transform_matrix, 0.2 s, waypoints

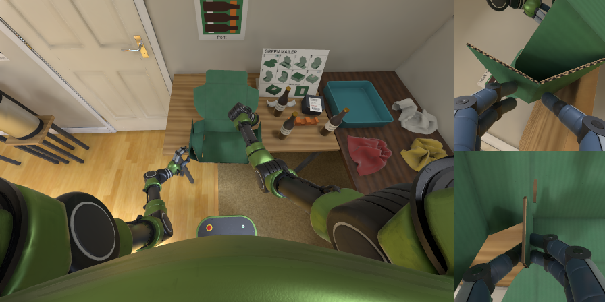R 674 -139 87, 32 -6 -95, -1 100 -7, 0, tips 0 -7 145, 12 7 146, -12 6 146. L 527 216 59, 75 -63 22, -2 -35 -94, 30, tips 0 24 145, 12 -23 146, -12 -23 147. Base. Camera 96 27 912, 45 -3 -89, -4 -100 2
right matrix: -0.947 -0.014 0.321 0.674 -0.034 0.998 -0.058 -0.139 -0.320 -0.066 -0.945 0.087; gripper: 0.000; thumb: 0.000 -0.007 0.145; index: 0.012 0.007 0.146; middle: -0.012 0.006 0.146
left matrix: -0.666 -0.021 0.746 0.527 -0.695 -0.345 -0.630 0.216 0.271 -0.938 0.216 0.059; gripper: 0.030; thumb: 0.000 0.024 0.145; index: 0.012 -0.023 0.146; middle: -0.012 -0.023 0.147
base: 0.000 0.000 0.000

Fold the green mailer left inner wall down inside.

right matrix: -0.821 0.042 0.570 0.650 -0.022 0.994 -0.105 -0.136 -0.571 -0.099 -0.815 0.079; thumb: 0.000 0.022 0.125; index: 0.012 -0.020 0.131; middle: -0.012 -0.013 0.136
left matrix: -0.697 -0.004 0.717 0.551 -0.710 -0.135 -0.691 0.200 0.099 -0.991 0.091 0.074; middle: -0.012 -0.023 0.146
base: 0.000 0.000 -0.001
